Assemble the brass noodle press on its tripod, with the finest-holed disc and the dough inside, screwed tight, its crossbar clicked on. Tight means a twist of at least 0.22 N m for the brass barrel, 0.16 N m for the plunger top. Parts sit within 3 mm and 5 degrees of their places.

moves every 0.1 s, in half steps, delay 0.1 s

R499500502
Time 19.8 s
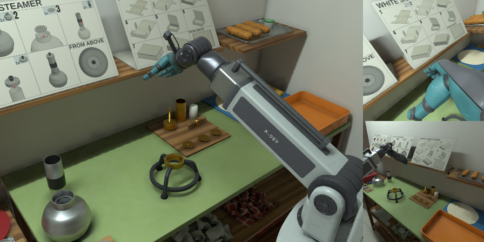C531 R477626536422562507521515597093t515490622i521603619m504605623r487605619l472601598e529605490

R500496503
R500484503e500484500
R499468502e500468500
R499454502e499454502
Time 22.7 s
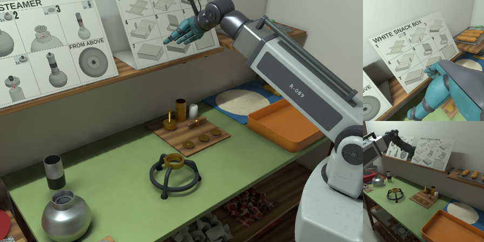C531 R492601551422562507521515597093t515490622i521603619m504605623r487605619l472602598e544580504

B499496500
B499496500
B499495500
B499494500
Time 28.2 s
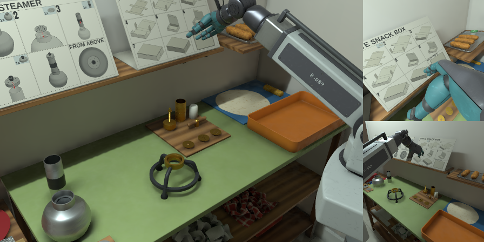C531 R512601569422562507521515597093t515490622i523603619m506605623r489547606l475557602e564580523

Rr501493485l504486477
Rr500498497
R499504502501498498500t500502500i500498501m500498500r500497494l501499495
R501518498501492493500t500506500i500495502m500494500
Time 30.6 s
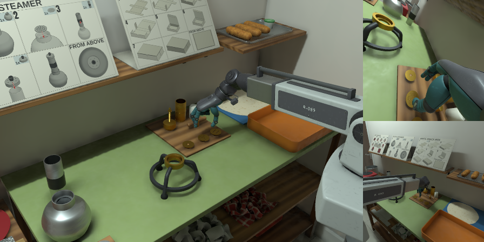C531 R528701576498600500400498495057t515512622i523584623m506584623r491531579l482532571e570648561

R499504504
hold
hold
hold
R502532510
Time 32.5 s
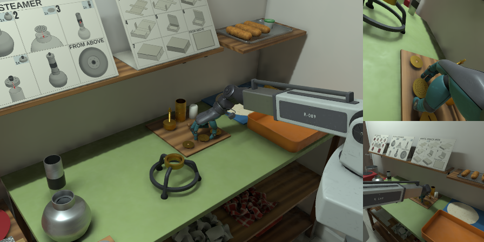C531 R529720581499600500400499496051t515514622i523581623m506579623r491531579l482532571e569663566

Rm500496500
Rt500503500i500495500m500496500
Rt500499500i500501500m500496500
Rt500502500i500500501m500499500r500500499
Rt501508499i500498500m500498499r500499497l501500498
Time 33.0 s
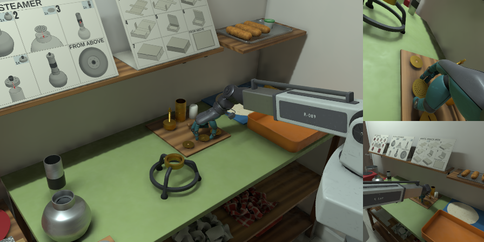C531 R529720581499600500400499496046t515514622i523576623m506575623r491531579l482532571e569663566

Rt501512499i500495500m500496499r500499496l502499496
Rt501511498r500499496
Rt500512498i499494499m500494499r500499496l502499496
Ri499493499m500493499r500499496l502500496
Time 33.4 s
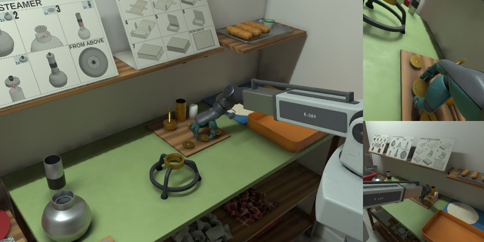C531 R529720581499600500400499496044t515516622i524575623m506575623r491530575l483531566e569663566

R500502500r500499496l501499496
Rr500499496l501499496
Rt501512498r500499496l500499496
Rr500499496
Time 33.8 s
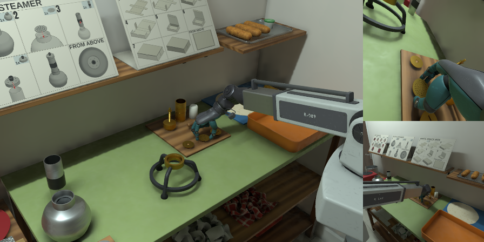C531 R529720581499600500400499496044t515516622i524575623m506574623r492529570l484530560e569663565

Rr500499496
R499496502r500500496l501501499
R499486502
R492466485500496500500r500500496l500501499
R479448458500490500500
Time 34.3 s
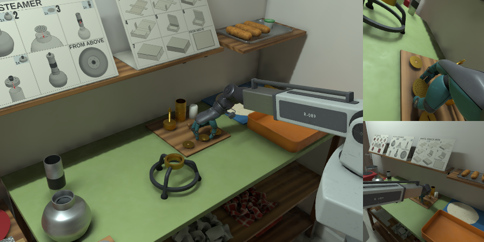C531 R529719581499600500400499496044t515516622i524575623m506574623r492528567l484530558e569662565

R468438433499486502500
R460438421499482502500
R459442416500482500500
R457446410498482499500
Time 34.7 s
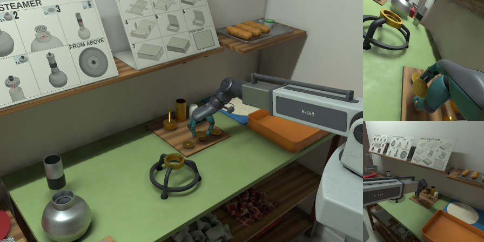C531 R523707569498600500401498486044t515516622i524575623m506574623r492528565l483531557e565652556

R455452405497484500500
R452460400499482502500
R450464396499482502500
R452472400497484500500
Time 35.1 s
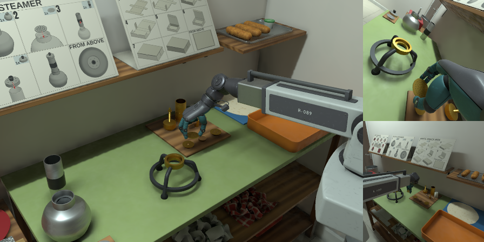C531 R512695546499600500404499472044t515516622i524575623m506574623r492528565l483531557e554642537

R455480405497484500500
R457488412499482502500
R460496421499484502500
R467502431497486500500
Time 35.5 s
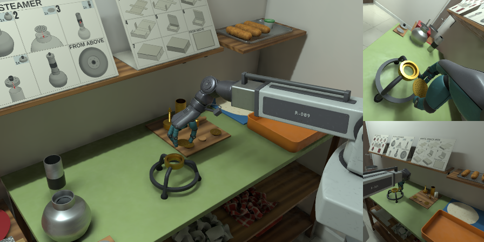C531 R503692526499600499408499461044t515516622i524575623m506574623r492528565l483531557e546639524

R475504446497488500500
R482504460499490502500
R487504475500494500500
R494502489
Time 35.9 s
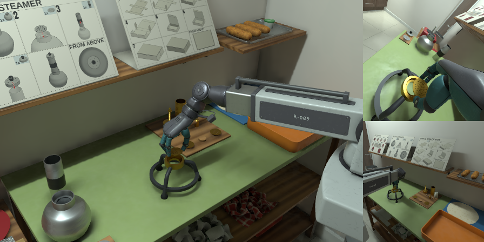C531 R498692515499600499411498453044t515516622i524575623m506574623r492528565l483531557e541640518

hold
R500500503499500502500
R500500503
hold
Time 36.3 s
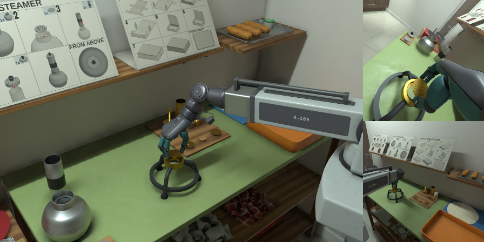C531 R497693514499600499412499453044t515516622i524575623m506574623r492528565l483531557e541640517

hold
R502512501506500502500
R503522503512500505500
R502520501512500505500
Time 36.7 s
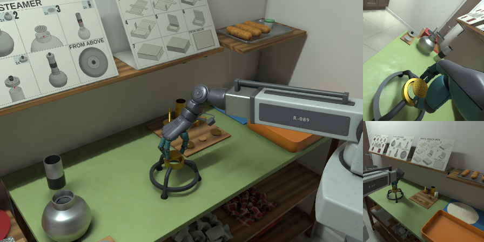C531 R497695514497600503412499453044t515516622i524575623m506574623r492528565l483531557e542642516

R502512501
hold
R500502503
hold
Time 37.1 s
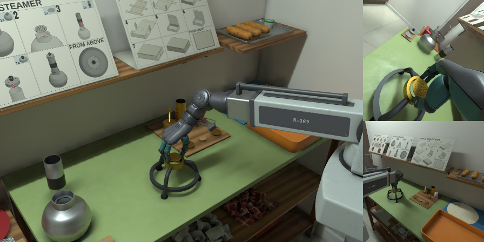C531 R498697514496600505412499453044t515516622i524575623m506574623r492528565l483531557e543643515

hold
hold
hold
R500500503
R499500504
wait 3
Rt500506499i500497500m500496499
Rt499500500i499500500m500501500r500500501l499500500
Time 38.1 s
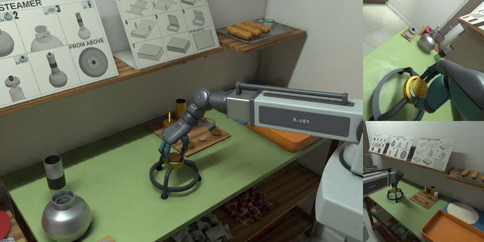C531 R497697514496600505412499453044t515516622i524575623m506574623r492528565l483531557e543643515

Rt500499500i500501500r500500501l499500500
Rr500500499l501500500
Rt500499500i500501500m500501500r500500499l501500500
Rt500499500i500501500
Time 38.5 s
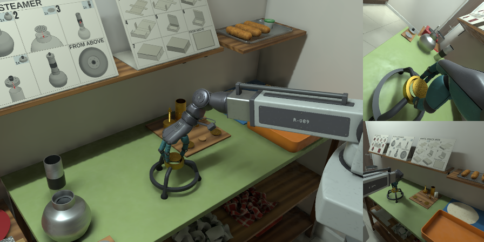C531 R497697514496600505412499453047t515514622i524577623m506576623r492528565l483531557e543643515

Rt500495500i500505500m500505500r500500501l500500501
Rt500496500i500505500m500507500r500501506l500501505
Rt500499500l500499507
Rt500502500i500502500r500500505l500501507
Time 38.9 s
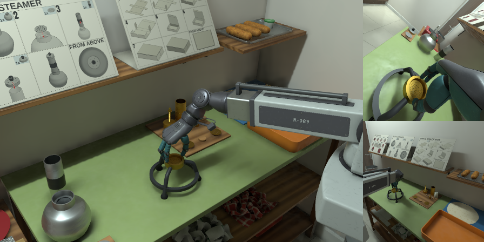C531 R497697514496600505412499453056t515510622i524581623m506581623r492529569l483531559e543643515

Rr499502505l499501506
Rr499502505l500501505
Rr500502505l500501504
Rr500501503
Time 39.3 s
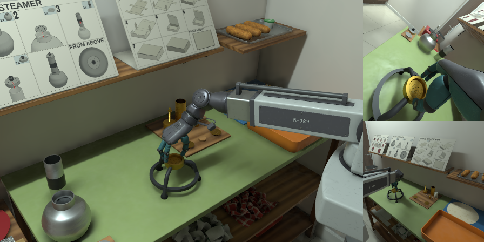C531 R497697514496600505412499453056t515512622i524582623m506583623r491531576l482532567e543643515

Rl500501502
R501490520504504501500t500496500i500504500m500503500l500500503
R503472548510512504500t500495500i500506500m500505500
R506464579513518506500
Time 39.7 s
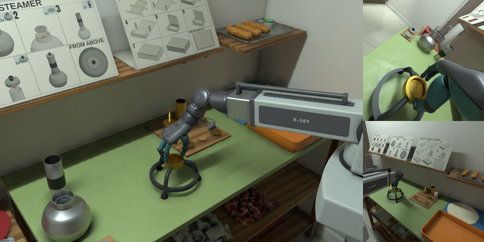C531 R498695517496600508411499455059t515510622i524584623m506585623r491531578l482532570e544641517

R506470603516520506500
R506480619519520506500
R505488626519520506500
R506490627519520506500
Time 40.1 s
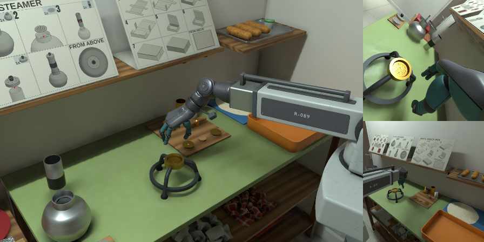C531 R499690536493598518406500466066t515507622i524588623m506588623r491531579l482532570e547637524

R505490629519520503500
R506490630520520501500
R505492631520520501500
R505494631521520503500
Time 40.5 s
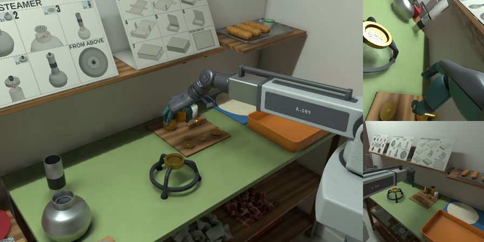C531 R500687562494595531402501480066t515507622i524588623m506588623r491531579l482532570e547636539

R505494631520520501500
R505498626520520501500
R504504617521520500500
R503512609520520499500
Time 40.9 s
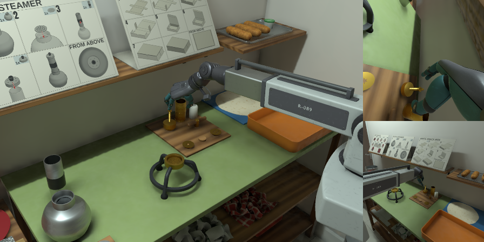C531 R501686593499589545400501496066t515507622i524588623m506588623r491531579l482532570e546638558

R502518592517518499500
R502520571517514499500
R502520549514512499500
R501516530508508499500
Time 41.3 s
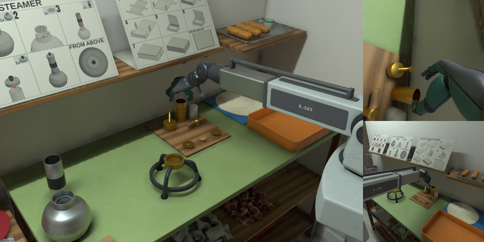C531 R502689611506583555400502508066t515507622i524588623m506588623r491531579l482532570e543643565

R500510516
R499504507
hold
hold
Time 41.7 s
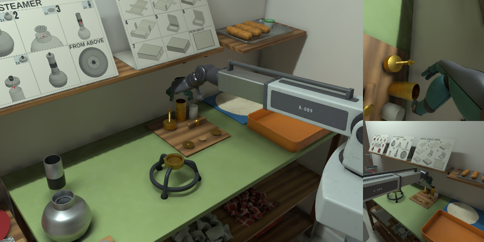C531 R503691614507582557401502510066t515507622i524588623m506588623r491531579l482532570e542644567

hold
hold
R501524514
R500546527
R502550531
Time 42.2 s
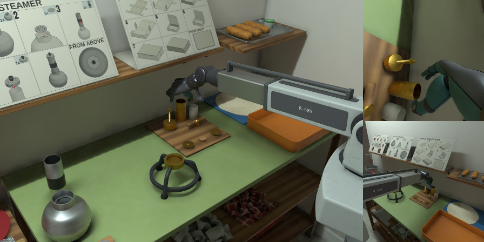C531 R503695617507582557401502511066t515507622i524588623m506588623r491531579l482532570e542648569

R502540525
R501526517
R502514510
R502506504
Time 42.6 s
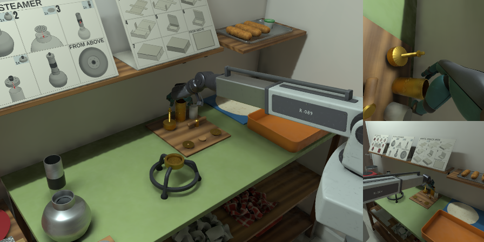C531 R503701620507582557401502510066t515507622i524588623m506588623r491531579l482532570e542653572

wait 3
Rt500504500i500499500m500497500
Rt500505500i500498500m500495500
Ri500497500
Ri500496500m500495500
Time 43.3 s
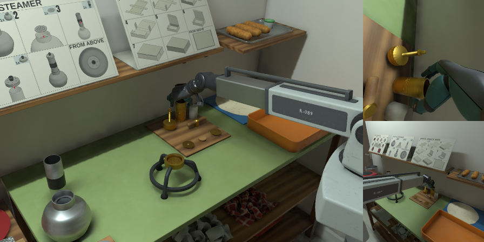C531 R503702620507582557401502510059t515511622i524586623m506584623r491531579l482532570e542654573

Rt500502500i500496500m500495500
Ri500496500m500494500
Rt500502500i500496500m500494500
Rt500502500i500496500m500494500
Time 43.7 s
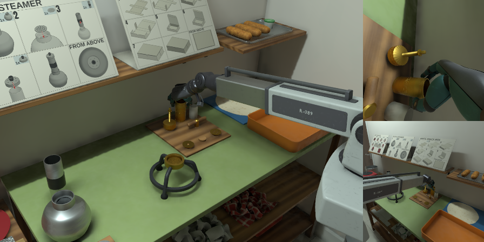C531 R503702620507582557401502510052t515513622i524582623m506578623r491531579l482532570e542654573

Rt500503500i500496500m500499500
Rt500503500i500496500m500500499
Rt500498500i500495500
Rt500504499i500498500m500495499
Rt501516497i499492499m500489498r500499496l501500498
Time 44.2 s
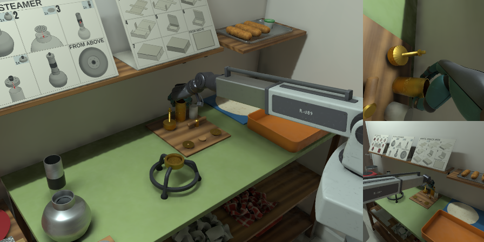C531 R503702620507582557401502510048t515514622i524577623m506577623r491531579l482532570e542654573

Rt502528492i499487498m500485496l501499496
Rt503530491i499485498m500484495r500499496l502499496
Rt503530491i499484498m500483495r500499496l502499496
Rr500499496l502500496
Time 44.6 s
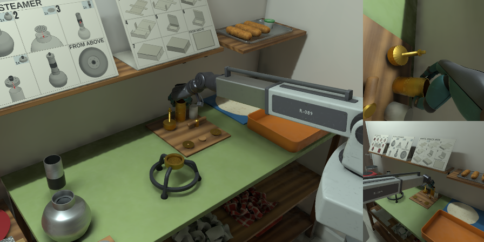C531 R503702621507582557401502510044t515517622i524577623m506576623r491530575l483531565e542654573

Rt502529491r500499496l501499496
Rr500499496l501499496
Rr500499496l500500497
hold
Rr500499496l500501498
hold
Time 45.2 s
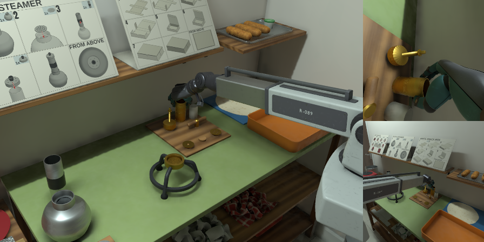C531 R503702620507582557401502510044t515517622i524576623m507576623r492528568l484531558e542654573

Rr500500496l500501498
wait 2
R500490500i498484497r500500497
R502476494501496498500
R509454468501478498500
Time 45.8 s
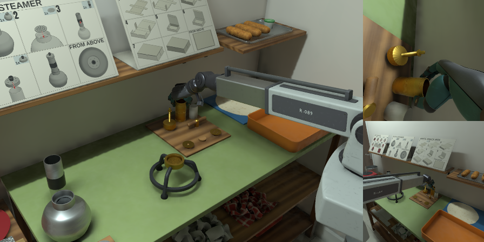C531 R503700620507582557400502509044t515517622i524576623m507575623r492528565l483531556e543652572

R520434438500458500500
R525422419500444500500
R522424413500440500500
R515434410499442502500
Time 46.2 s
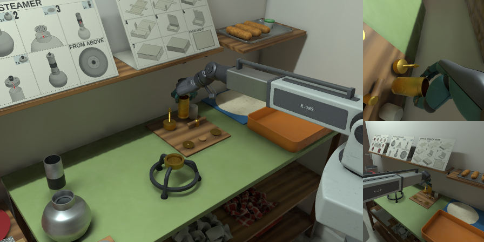C531 R507686605487581557403503474043t515517622i524576623m507575623r492528565l483531556e554640566

R509442402497442500500
R502452391498440499500
R499456382498438499500
R496464380497440500500
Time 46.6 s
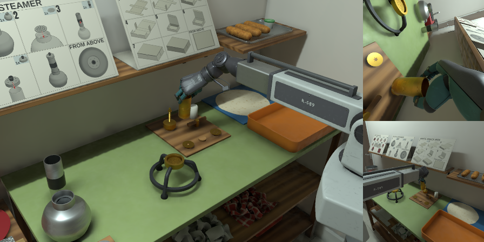C531 R507676582465582546422503437043t515517622i524576623m507574623r492528565l483531556e559631559

R493468383497442500500
R491478389497442500500
R490486396498442499500
R489496400498442499500
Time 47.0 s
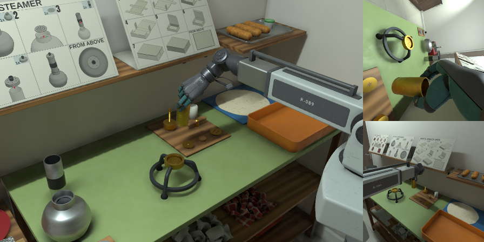C531 R506671561451582531450503414043t515517622i524576623m507574623r492528565l483531556e557627552

R488502404497440500500
R488508410497440500500
R488510416498440499500
R487512417498442499500t503530491
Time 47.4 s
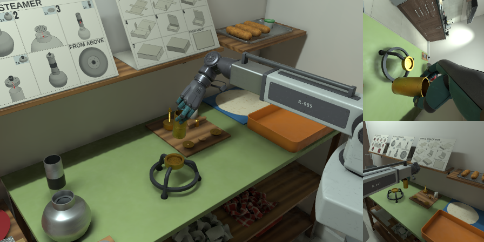C531 R503672538443582505495503400043t515517622i524576623m507574623r492528565l483531556e547628545

R486512419498442499500
R486512422498446499500
R488510429497450497500
R490508441498460499500
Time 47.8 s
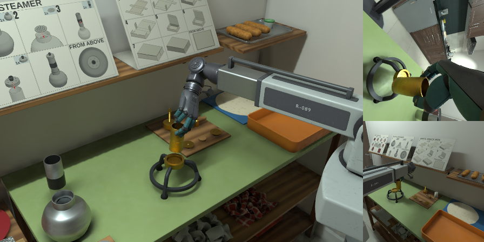C531 R500675521446582483533502406043t516517622i524576623m507574623r492528565l483531556e534630539

R493504459498470499500
R496500478498484499500
R498500490498492499500
hold
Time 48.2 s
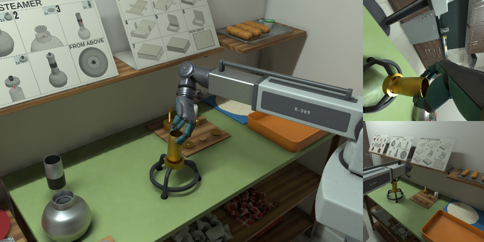C531 R499676514449583475546501411043t516517622i524576623m507574623r492528565l483531556e529631535

hold
hold
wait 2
R500496503
hold
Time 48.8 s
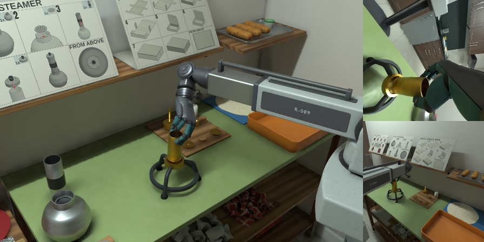C531 R499676514450583475546501411043t516517622i524576623m507574623r492528565l483531556e529631535

hold
hold
R497502500503500497500
R494506500507500492500
R496510499505500491500
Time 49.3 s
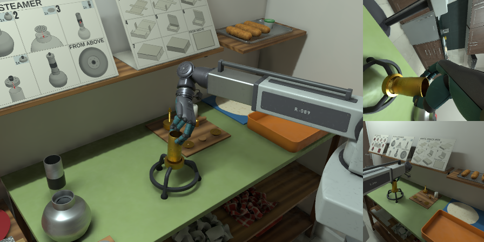C531 R499676514451584476546502411043t516517622i524576623m507574623r492528565l483531556e527631534

R497512500
R500510503501500498500
R502506501500506500500t501530491
R503502500500532500500
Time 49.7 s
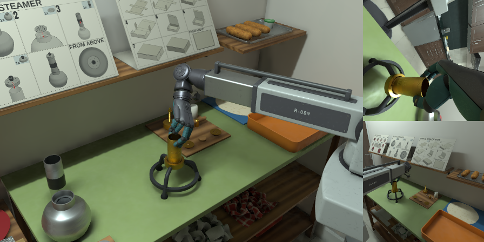C531 R498679514454586477547502412043t516517622i524576623m507574623r492528565l483531556e526632534

R501500498500560500500
R500500497502574501500
R500500497502578501500
R498500496502580501500
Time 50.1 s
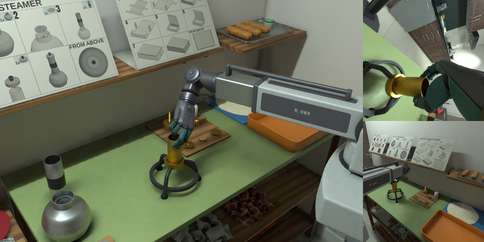C531 R498679514449586499506502400043t516517622i524576623m507574623r492528565l483531556e541632526

R497500497500580500500
R497500497502578501500
R497500497500572503500
R498498499500546503500
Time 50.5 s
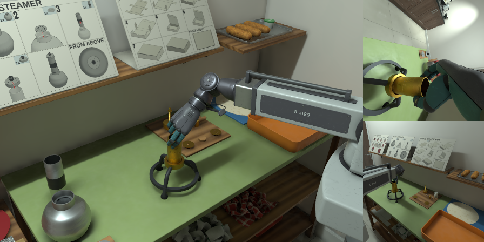C531 R498679514456586527451503413043t516517622i524576623m507574623r492528565l483531556e552632511

R499498502
hold
hold
R500500503t501523494i498488499m499488496
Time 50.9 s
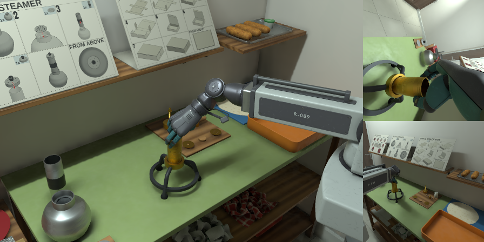C531 R498679514460585533440502420044t516517622i524576623m506574623r492528565l483531556e553632509

Rt500508499i499496500m500496499r500500499
Rt500499500i500501500m500501500r500500499
Rr499500500
Rm500501500r499500500
Rt500499500i500501500r500500499
Rt500497500i500503500m500503500r500500499
Rt499494500i500507500m500508500r500500503l500500502
Rt499494500i500508500m500509500r500501506l500500508
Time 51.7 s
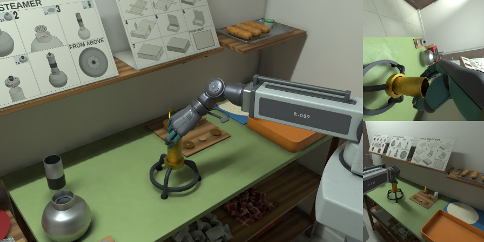C531 R498679514460585533440502420053t516512622i524581623m507580623r492528566l483531557e553632509

Ri500505500m500506500l500500510
Rt500499500i499501500l500499508
Rr500501503l499501506
R499500502500496497500t500501500r500501503l500501506
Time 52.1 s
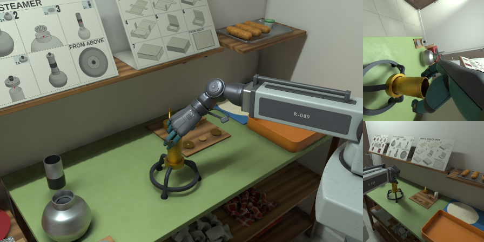C531 R498679514460585533440502420062t515509622i524586623m507585623r492530573l482531566e553632509

R499500504496472486500r500501503l500502504
R498500506493446475500r499501503
R496500507492424464500r499501502l500501502
R496500505495412456500
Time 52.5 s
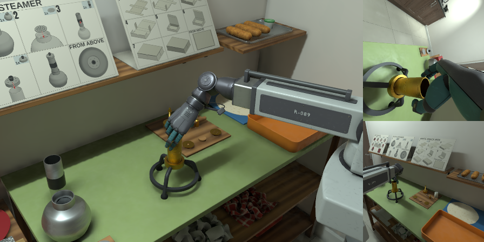C531 R498679514465592517471507405061t515509622i523586623m507586623r491531577l482532570e541629519

R496500505505408454500
R496500505510414458500
R497498503510430467500
R499498502510450477500
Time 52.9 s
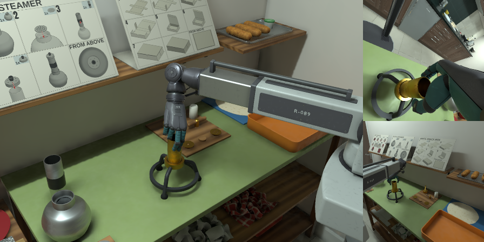C531 R498680514485599507532512406061t515509622i523586623m507586623r491532578l481532571e515626523

R499500502506474487500
hold
hold
R502500501
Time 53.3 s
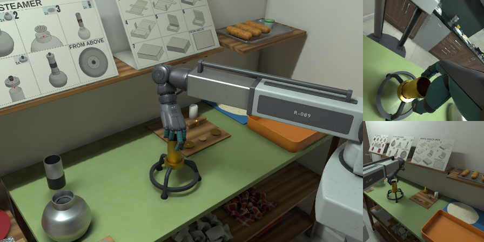C531 R498680514490599509543512410061t515509622i523586623m507586623r491532578l481532571e510626521

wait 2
Rt500502500i500498500m500498500
Rt500505500i500495500m500495500
Ri500495500m500495500
Rt500504500i500495500m500495500
Ri500495500m500494500
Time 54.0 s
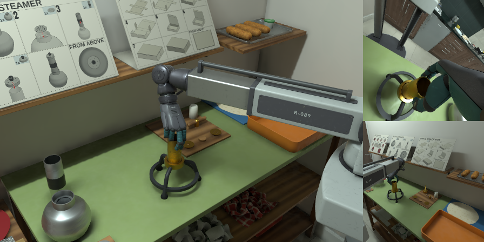C531 R498680514490599509543512410053t515513622i523581623m507581623r491532578l481532571e510626521

Ri500495500m500494500
Rt500502500i500495500m500494500
Rt500503499i500498500m500497499
Rt501514498i500494500m499493498r500499497l501499498
Rt502524494i499489499m499488496r500499496l502499496
R500500503500506500500t502527493i499487498m499486496r500499496
